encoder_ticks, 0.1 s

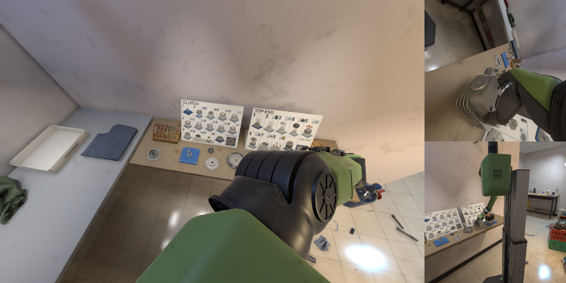R joints -46 50 54 43 -2, 131 -572 89, 37 -39 -84, 74 67 1, 69, tips 17 7 124, 24 91 125, 7 91 125, -11 43 56. Torso joints 910. Base. Head -49 54. Camera 98 -57 875, 38 -44 -81, -75 -66 0
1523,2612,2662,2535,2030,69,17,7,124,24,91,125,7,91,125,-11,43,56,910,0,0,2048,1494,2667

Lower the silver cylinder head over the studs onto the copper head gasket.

1518,2618,2664,2540,2027,55,20,64,104,22,59,121,6,61,118,-10,43,56,911,0,0,2048,1495,2667
